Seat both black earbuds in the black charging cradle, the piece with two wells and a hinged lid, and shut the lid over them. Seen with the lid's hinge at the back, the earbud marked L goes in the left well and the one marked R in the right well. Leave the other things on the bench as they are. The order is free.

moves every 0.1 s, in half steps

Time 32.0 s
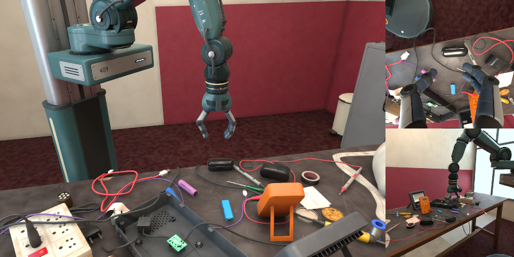C526 R516587423500600499600500504045t500470622i510529623m490529623e492479433

R496474501
R498486498
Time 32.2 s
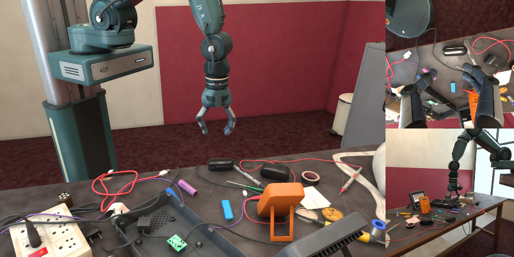C526 R516584423500600499600500504045t500470622i510529623m490529623e490477434

R498494498
hold
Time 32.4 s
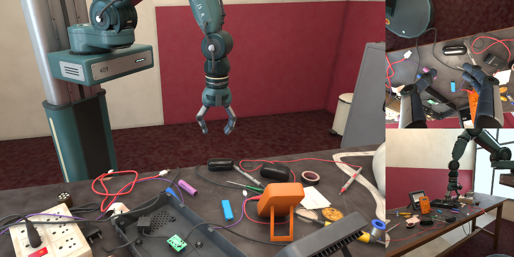C526 R516584423500600500600500504045t500470622i510529623m490529623e490477434

hold
hold
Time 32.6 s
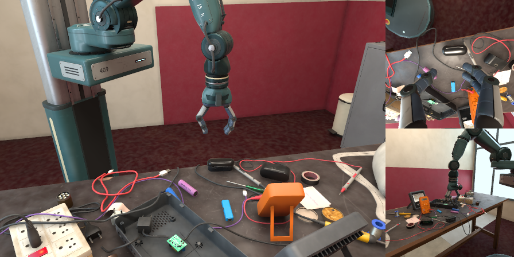C526 R516584423500600500600500504045t500470622i510529623m490529623e490477434

hold
hold
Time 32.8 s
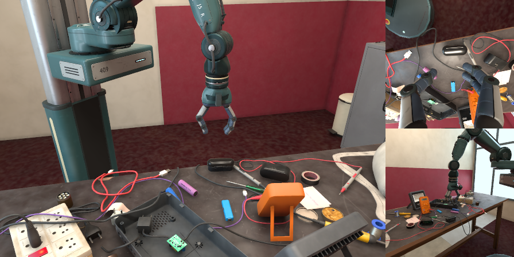C526 R516584423500600500600500504045t500470622i510529623m490529623e490477434

hold
hold
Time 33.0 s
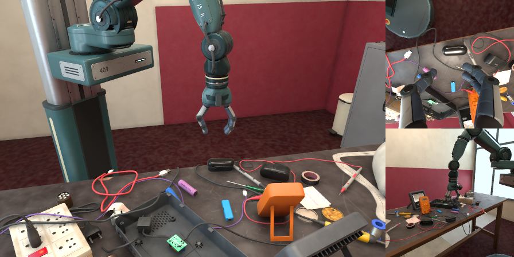C526 R516584423500600500600500504045t500470622i510529623m490529623e490477434

done
